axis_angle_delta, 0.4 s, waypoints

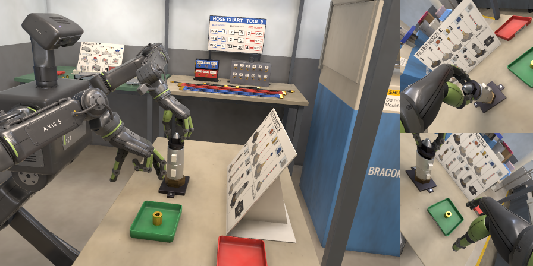R 375 -229 176, 0 0 -100, 92 38 0, 96, tips 15 -12 123, 24 105 124, 6 106 125, -10 40 66, -21 39 59. L 430 41 185, 0 -1 -100, -99 13 0, 28, tips 14 -24 124, 25 -68 126, 6 -67 125, -10 -41 57, -21 -41 52. Base. Camera 581 -942 572, -7 94 -35, 99 10 6

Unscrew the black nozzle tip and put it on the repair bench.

right position: 0.0 -0.1 0.0; rotation: 0.95 0.32 0.05 0.1; thumb: 0.0 0.0 0.0; index: 0.0 0.0 0.0; middle: -0.1 0.0 0.0; ring: 0.0 0.0 0.0; little: 0.0 0.0 0.0
left position: 0.0 -0.1 -0.1; rotation: 0.01 0.00 1.00 52.6; gripper: 1.3; thumb: 0.7 -3.0 -1.1; index: -0.3 1.9 -0.7; middle: 0.0 1.4 -0.6; ring: 0.0 -0.2 -0.1; little: 0.0 -0.1 -0.1
base: 0.0 0.0 0.0
